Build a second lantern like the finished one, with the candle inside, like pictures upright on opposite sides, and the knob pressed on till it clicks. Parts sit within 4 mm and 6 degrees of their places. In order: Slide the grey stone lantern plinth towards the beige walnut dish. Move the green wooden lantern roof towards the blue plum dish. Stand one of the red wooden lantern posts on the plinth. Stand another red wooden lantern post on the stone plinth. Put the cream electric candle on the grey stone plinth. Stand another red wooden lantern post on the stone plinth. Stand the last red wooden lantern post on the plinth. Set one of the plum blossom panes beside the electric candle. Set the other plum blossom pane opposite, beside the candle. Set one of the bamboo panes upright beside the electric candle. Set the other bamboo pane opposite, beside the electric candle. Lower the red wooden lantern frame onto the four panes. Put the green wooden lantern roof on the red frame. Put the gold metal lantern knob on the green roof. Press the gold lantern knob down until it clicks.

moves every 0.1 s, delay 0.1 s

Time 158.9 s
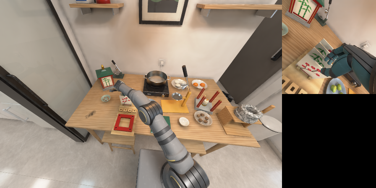C546 R461646397500600500510500599020t513523604i520556606m505555605e508584309 E506546

hold
R501500500
hold
hold
R501508500
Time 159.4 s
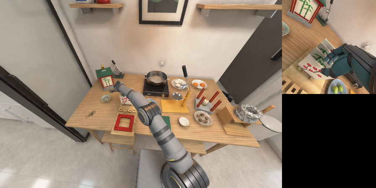C546 R460647398500600500509500600020t513523604i520556606m505555605e507586310 E506546

R502515500
R502520499
R502518499
R501511500
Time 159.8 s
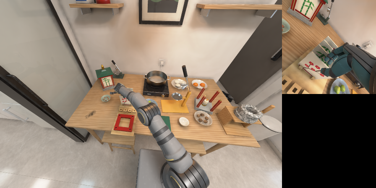C546 R460652398500600500509500600020t513523604i520556606m505555605e507588310 E506546

hold
hold
hold
Rt500503500i500496500m500498500
Rt500505500i500494500m500495500
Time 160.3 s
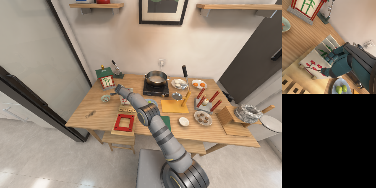C546 R460655398500600500509500600020t513523604i520556606m505555605e507589310 E506546

Rt500505500i500494500
Rt500505500i500493499m500495500
Rt500504500i500493499m500495500
Rt500504500i500494500m500495500
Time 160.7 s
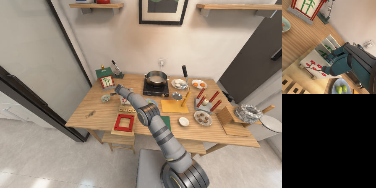C546 R460655398500600500509500600008t513528604i520548605m505550605e507589310 E506546

Rt500504500m500495500
Rt500504500i500501500m500495500
R501499499t500505500m500496500
R501495499t501509497i498493498m499496498
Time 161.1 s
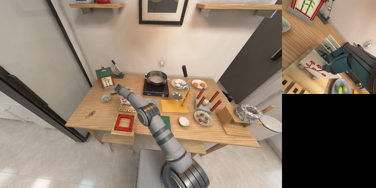C546 R460654398500600500509500600001t513532605i520546606m506545606e507589310 E506546

R501490499t503525487i496484494m498488492
R501483500t506538474i494476488m498480485
R501478500t507540470i494476486m497479484
R501479500t507541469i494475486m495479485
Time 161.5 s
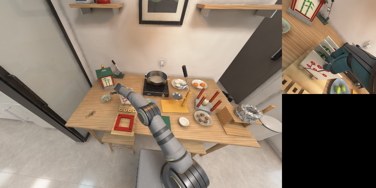C546 R460651398500600500509500600000t513534604i519543606m507544605e507588310 E506546

R501485500i493476486
R501491500
Rt507540470
hold
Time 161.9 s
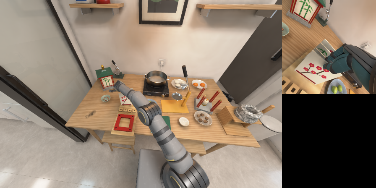C546 R460646398500600500509500600000t513535604i520543606m506544605e507586309 E506546

hold
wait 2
R507495496500501500500
R515490491501502500500
R528481483
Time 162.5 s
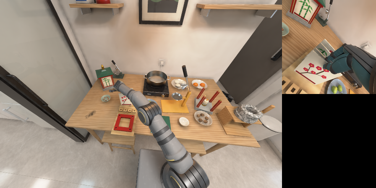C546 R461646397500600500510500600000t513535604i520543606m506544605e508585309 E506546

R539475475501503501500
R548469470501504501500
R551467468501504501500
R552467468501504500500
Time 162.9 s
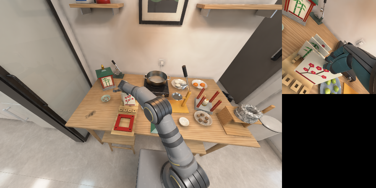C546 R472639390499600502513499599000t513535604i520543606m506544605e515567302 E506546

R551467467501504500500
R552467467501504500500
R552467468500504500500
R552467468500504500500
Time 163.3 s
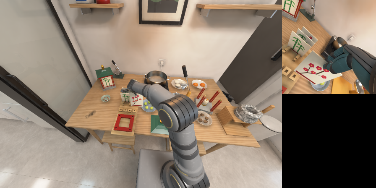C546 R490627379499600504518496598000t513535604i520543606m506544605e525552288 E506546

R551467468500504500500
R551467468501504500500
R550468469501504500500
R547470472501504500500
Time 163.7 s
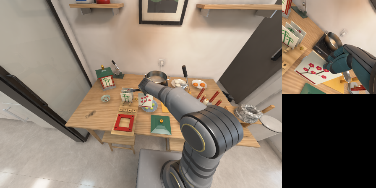C546 R508616368498600505522495597000t513535604i520543606m506544605e535544271 E506546

R541473475500503500500
R532480481500503500500
R521487487
R511493494
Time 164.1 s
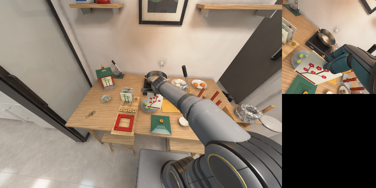C546 R522606359498600507526494596000t513535604i520543606m506544605e541542257 E506546

hold
hold
hold
hold
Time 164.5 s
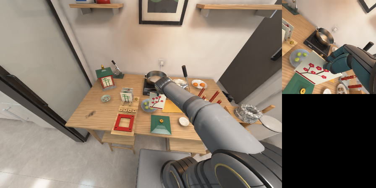C546 R525605357498600507527494596000t513535604i520543606m506544605e542542254 E506546

hold
R501500501
hold
R502500502
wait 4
Rt508539471i492475485m497478484 B501494500
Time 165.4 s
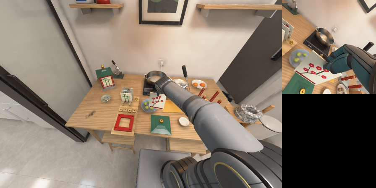C546 R525605357498600507527494596000t513535604i520543606m506544605e542542254 E506546

B502485500
B504472500
B505461500
B507451500
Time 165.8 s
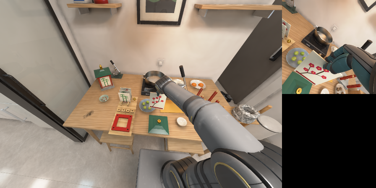C546 R526605357498600507527494596000t513535604i520543606m505544605e540542254 E506546

B508443500
B509436500
B509431500
R501499500 B509428500
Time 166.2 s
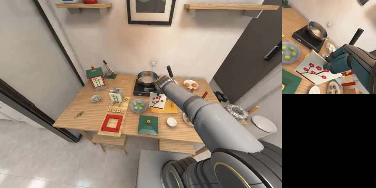C546 R526605357498600507527494596000t513535604i520543606m505544605e538542254 E506546

B510428500
B510429500
B509432500
B508437500
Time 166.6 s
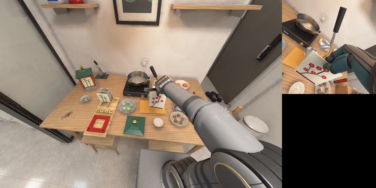C546 R525605357498600507527494596000t513535604i520543606m505544605e538542254 E506546

B507444500
B507453500
B505463500
B504475500
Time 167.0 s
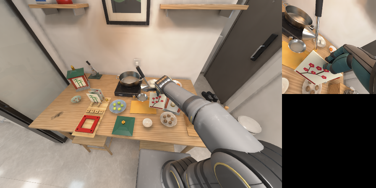C546 R525605357498600507527494596000t513535604i520543606m505544605e539542254 E506546

B502487500
hold
hold
hold
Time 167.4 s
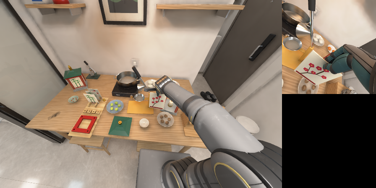C546 R525605357498600507527494596000t513535604i520543606m505544605e541542254 E506546

hold
R502500502
R505500508
R511500517500501500500
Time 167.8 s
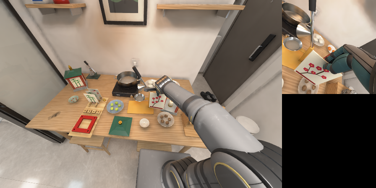C546 R525605357498600507527494596000t513535604i520543606m505544605e542542254 E506546

R520500532501502500500t507539472
R528499546502504500500
R535499555502504501500
R539500557502504500500
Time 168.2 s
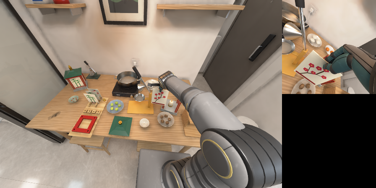C546 R532605369498600508530493595000t513535604i520543606m505544605e540542262 E506546

R543500556502504500500
R546500553503504500500
R550500550503505500500
R553499546503504500500
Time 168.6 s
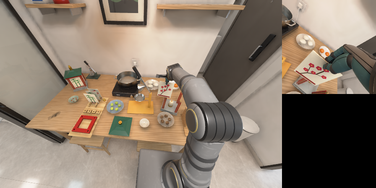C546 R547605388498600509534492594000t513535604i520543606m505544605e539546279 E506546

R556499542503504500500
R557499538503504500500
R553500533503504500500
R546501528502504500500
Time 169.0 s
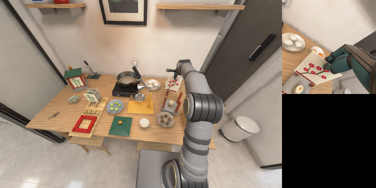C546 R566605403499599512539489591000t513535604i520543606m505544605e543553294 E506546

R531505519
R518508511i492474484
R507507504
R502503501501500500500
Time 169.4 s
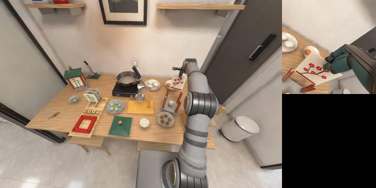C546 R576607410499599513542488590000t513535604i520543606m505544605e549561302 E506546

R501500500
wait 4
R500500499
hold
hold
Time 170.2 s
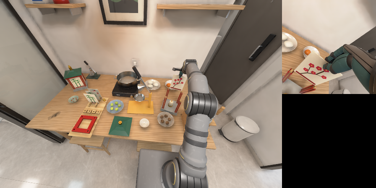C546 R577607410499599514542488590000t513535604i520543606m505544605e549561303 E506546

hold
R500502500
R501506499
R501510499
R501512499
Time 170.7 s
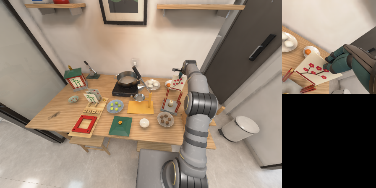C546 R576609409499599514542488590000t513535604i520543606m505544605e549561302 E506546

R500512500
R500511500
hold
hold
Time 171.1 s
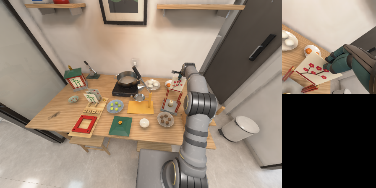C546 R576613409499599514542488590000t513535604i520543606m505544605e549561303 E506546

hold
Rt507538473i491474484
hold
R500501500
R501507500
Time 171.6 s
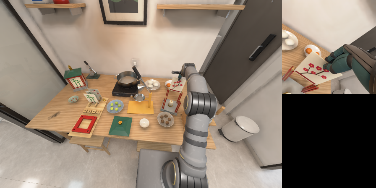C546 R576613409499599514542488590000t513535604i521543606m505544605e549561303 E506546

R501515500
R501526500
R500535500
R500542500
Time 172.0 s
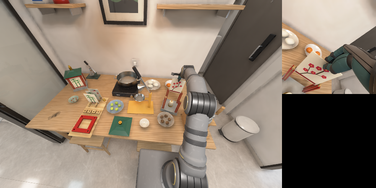C546 R577618409499599514542488590000t513535604i521543606m505544605e549562303 E506546

R500545500
R500546500
R500546500
R501543500
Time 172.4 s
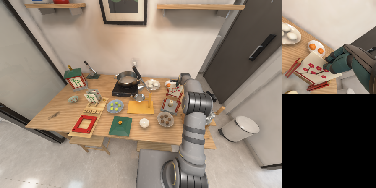C546 R577633410499599514542488590000t513535604i521543606m505544605e549565307 E506546

R501538500
R501528499
R500519499
R500509499
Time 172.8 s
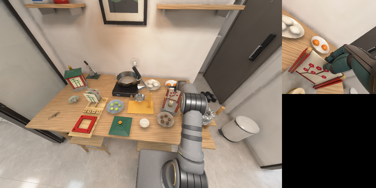C546 R577647410499599514542488590000t513535604i521543606m505544605e549570310 E506546

hold
R501500500
R501500500
hold
Rt505531482i493480489m498483489
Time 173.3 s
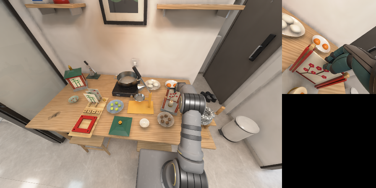C546 R577649410499599514542488590000t513535604i521543606m505544605e549571311 E506546

Rt501511496i498493497m499494497
Rt500499500i500501500m500501500
Rt500499500
Rt500499500i500502500m500502500
Rt500499500i500502500m500502500
Rt500495499i500507499m500505499
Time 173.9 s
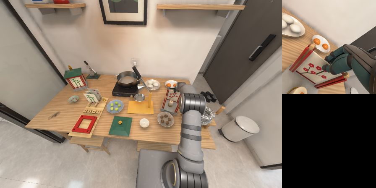C546 R577650409499599514542488590001t513532604i521545606m505546605e549571311 E506546

R500499500t500488500i500513499m500510500
Rt500485500i499516499m500515500
Rt500485500i499515500m500515500
Rt500491500m500510500
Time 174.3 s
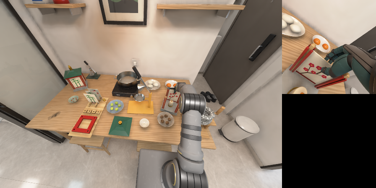C546 R577650409499599514542488590021t513522604i521556605m505556605e549571311 E506546

hold
hold
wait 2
R501499500
R501498500
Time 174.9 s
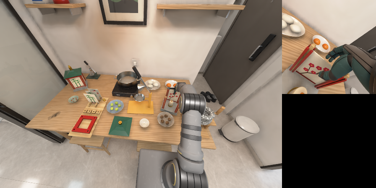C546 R576649409499599514542488590040t513513604i520566605m505566605e549571311 E506546

R501497500
R500493500
R499483499
R497473496
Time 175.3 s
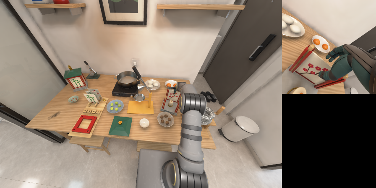C546 R577648410499599514542488590040t513513604i520566605m505566605e549571311 E506546

R488469486499498500500
R478470476499496500500
R467476465498494500500
R460480459497494500500
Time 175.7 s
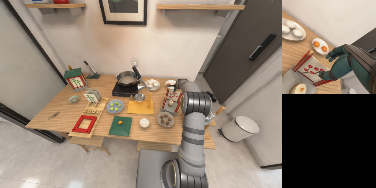C546 R572638404499599513539488591040t513513604i520566605m505566605e547564305 E506546

R456484456496493500500
R454487456496493500500
R453489457496493499500
R450492459496493499500
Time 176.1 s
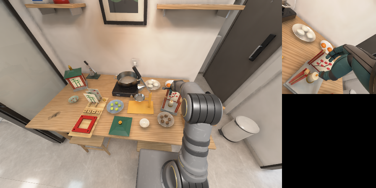C546 R557632389498599510532491594040t513513604i520566605m505566605e541552292 E506546

R447494461496493499500
R446498463496493500500
R445500466497493500500
R444503468497493500500
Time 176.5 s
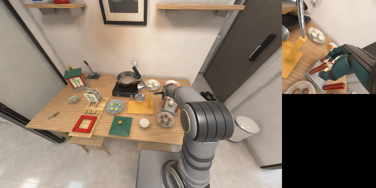C546 R538630375499600506523495597040t513513604i520566605m505566605e535546280 E506546

R442505471497493499500
R442507473496493499500
R447508477497493499500
R454508480497494500500
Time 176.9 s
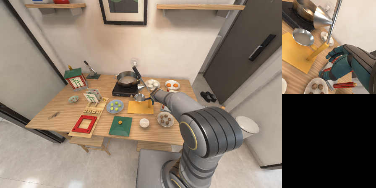C546 R518632365500600502515498599040t513513604i520566605m505566605e533544273 E506546

R466506485498496500500
R477503490498497500500
R489501495
hold
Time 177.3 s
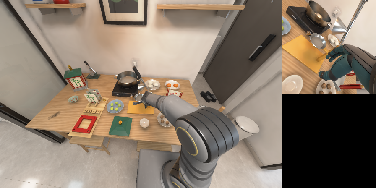C546 R506634360500600500510500600040t513513604i520566605m505566605e530545272 E506546

R500500500
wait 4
R501500501
hold
hold
B500502500
